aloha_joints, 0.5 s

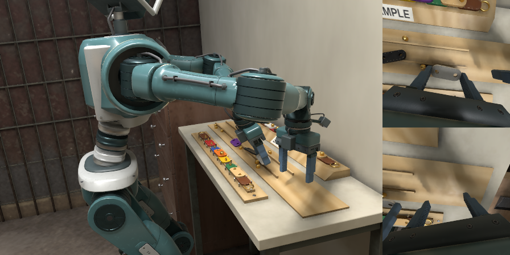R joints 84 56 -99 104 -95 79 30, 435 -263 865, -4 0 -100, 33 -94 -1, 80. L joints 82 -4 -102 93 -120 82 95, 406 -107 862, 36 0 -93, -11 -99 -4, 68. Torso joints 392. Base. Camera -9 -1038 1283, 20 94 -29, 97 -23 -9
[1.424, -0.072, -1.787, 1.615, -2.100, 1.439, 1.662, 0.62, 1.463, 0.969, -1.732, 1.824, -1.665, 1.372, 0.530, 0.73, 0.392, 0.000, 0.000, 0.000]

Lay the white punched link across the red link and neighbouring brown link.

[1.442, 0.361, -1.789, 2.025, -2.023, 1.421, 1.669, 0.53, 1.465, 0.696, -1.735, 1.732, -1.589, 1.417, 0.699, 0.73, 0.393, 0.000, 0.000, 0.000]
